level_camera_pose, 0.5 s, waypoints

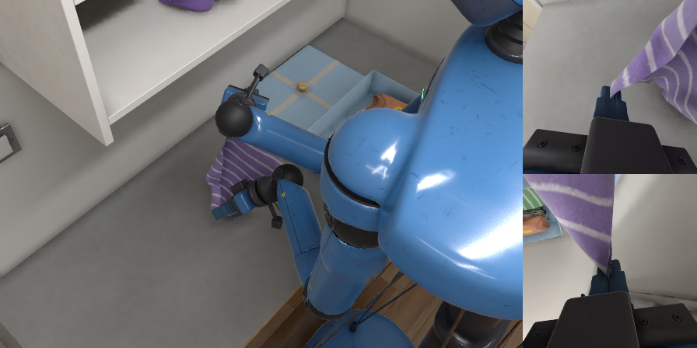R -10 932 960, 15 52 84, -95 -18 27, 6. L -90 1189 798, -74 67 4, 46 47 75, 2. Base. Camera 1333, 1 79 61, 100 -1 0
R498733490515552584405482527006 L478797449426567504546547575002 B500500500

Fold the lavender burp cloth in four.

R504737492513558580407479530000 L475792446429570507561556556000
